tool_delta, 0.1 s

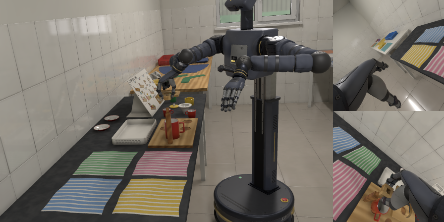R -31 424 1563, -1 100 0, -99 -1 16, 30, tips 15 24 124, 25 69 126, 7 69 125, -10 43 56, -22 41 51. L 232 423 1291, -14 97 -21, 51 26 82, 96, tips 15 12 123, 21 -104 125, 4 -106 126, -13 -106 122, -28 -104 102. Base. Camera 706, -3 31 95, 100 8 0

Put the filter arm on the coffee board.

R499502514500499501485t502526492i498485496m499487495r500500500l501500500 L500500500500500500499t500500500i500498500m500500500r500501500l500499499 B500500500
